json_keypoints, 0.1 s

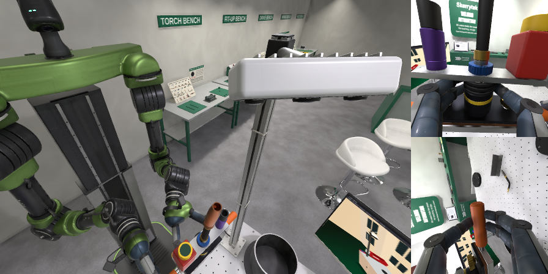R 522 -117 1291, 82 -12 -56, -55 6 -83, 17, tips 0 -18 145, 12 16 145, -12 16 145. L 557 16 1338, 97 -15 -17, -15 -99 1, 39, tips 0 28 144, 12 -29 146, -12 -28 147. Base. Camera 694 -141 1866, -51 62 -59, 77 64 1
{"right": {"points": [423.5, -101.9, 1358.0, 532.3, -117.9, 1306.7, 512.0, -115.7, 1276.2], "thumb": [0.0, -18.0, 144.6], "index": [11.5, 15.6, 145.4], "middle": [-11.5, 15.9, 145.4]}, "left": {"points": [439.8, 33.7, 1358.3, 552.5, -12.9, 1338.1, 561.1, 45.5, 1337.6], "thumb": [0.0, 27.6, 144.2], "index": [11.5, -29.1, 146.0], "middle": [-11.5, -27.9, 146.6]}, "base": [0.0, 0.0, 0.000]}

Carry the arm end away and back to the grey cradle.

{"right": {"points": [424.5, -98.9, 1358.3, 529.1, -114.7, 1300.5, 517.0, -113.3, 1282.3], "thumb": [0.0, 9.4, 132.2], "index": [11.5, -9.6, 132.0], "middle": [-11.5, -9.3, 132.7]}, "left": {"points": [439.8, 37.0, 1361.6, 553.3, -3.0, 1341.6, 559.9, 40.7, 1340.6], "thumb": [0.0, -3.5, 131.5], "index": [11.5, -1.8, 137.4], "middle": [-11.5, -1.1, 137.5]}, "base": [-16.8, -11.6, -0.013]}
